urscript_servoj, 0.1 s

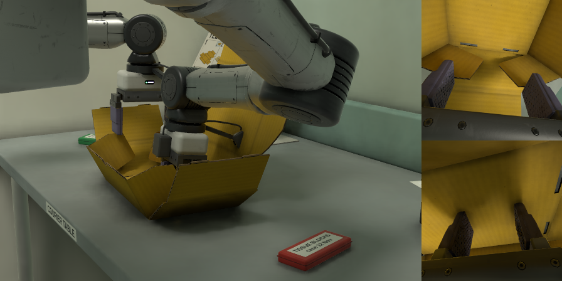R joints 62 -2 -90 72 71 -82 98, 456 125 17, -12 5 -99, -39 -92 0, 58. L joints 60 48 -72 100 71 -91 -64, 511 272 98, -4 2 -100, -92 39 4, 94. Torso joints 358. Base. Camera -244 -599 336, 72 66 -23, 68 -73 0
servoj([1.0882, -0.0383, -1.5704, 1.2574, 1.2328, -1.4279, 1.7128]) # right
rq_move(98) # right
servoj([1.0531, 0.8416, -1.2611, 1.7469, 1.2367, -1.5843, -1.1143]) # left
rq_move(1) # left
set_torso([0.358])
set_base([0.000, 0.000, 0.0000])

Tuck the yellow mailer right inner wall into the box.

servoj([1.0769, -0.0409, -1.5750, 1.2424, 1.2339, -1.4211, 1.7062]) # right
servoj([1.0363, 0.8475, -1.2550, 1.7577, 1.2164, -1.5376, -1.1197]) # left
set_torso([0.357])
set_base([0.000, 0.000, -0.0002])
